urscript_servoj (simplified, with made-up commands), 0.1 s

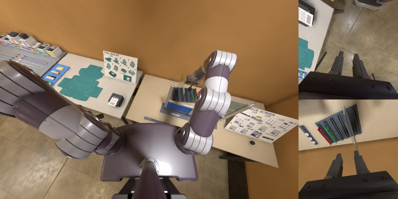R joints 20 48 15 90 64 2 -68, 556 -359 1063, 42 -12 -90, 26 96 0, 34. L joints 54 -7 43 135 68 -6 -32, 172 383 1130, 3 22 -98, -100 -1 -4, 28. Torso joints 921. Base. Head 0 62. Camera 6 0 1777, 47 0 -88, 0 -100 0
right: servoj([0.3455, 0.8308, 0.2687, 1.5786, 1.1227, 0.0356, -1.1935])
right: rq_move(163)
left: servoj([0.9507, -0.1277, 0.7544, 2.3553, 1.1863, -0.1077, -0.5578])
left: rq_move(179)
set_torso([0.921])
set_base([0.000, 0.000, 0.0000])
set_head([-0.0014, 1.0805])

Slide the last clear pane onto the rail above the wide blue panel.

right: servoj([0.3427, 0.9167, 0.2166, 1.5245, 1.0427, 0.1097, -1.2332])
left: servoj([0.9523, -0.1295, 0.7560, 2.3554, 1.1852, -0.1078, -0.5582])
set_head([0.0009, 1.0792])
